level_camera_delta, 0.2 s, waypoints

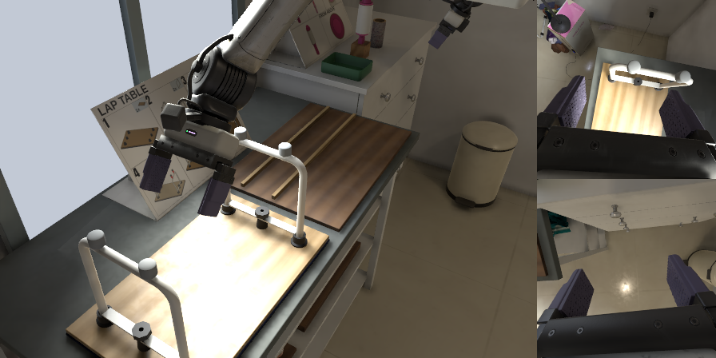R 569 544 1520, -38 91 19, 46 0 89, 94. L -121 409 511, -34 75 -56, -85 0 52, 94. Base. Camera 760, 0 60 80, 100 -1 0

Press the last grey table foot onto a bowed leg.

R500500500500500500500 L526476518500500500500 B500500500
